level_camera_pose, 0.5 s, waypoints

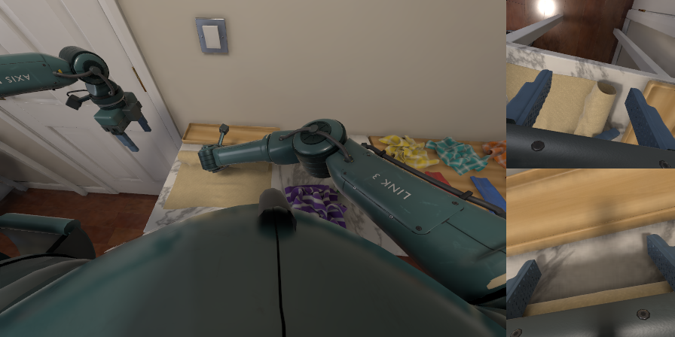R -108 510 461, 6 65 76, 100 1 -8, 110. L -351 372 384, 1 100 1, 8 -1 100, 76. Base. Head 6 54. Camera 1375, 0 81 58, 100 0 0
R473627365506565576600501492110 L412593346501600501508499600076 B500500500 E500500

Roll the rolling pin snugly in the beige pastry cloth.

R473627363
